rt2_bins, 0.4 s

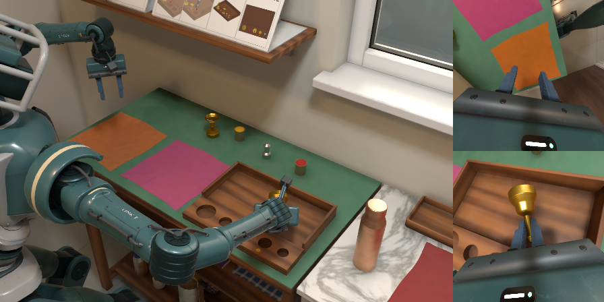R 455 -503 34, 60 36 -71, 51 -86 0, 11. L 430 101 210, 0 0 -100, -78 62 0, 44. Base. Camera -374 -1018 983, 62 51 -60, 63 -78 -2

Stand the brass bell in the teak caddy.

0 128 128 167 128 128 128 255 128 128 128 128 128 128 152 128 128 128
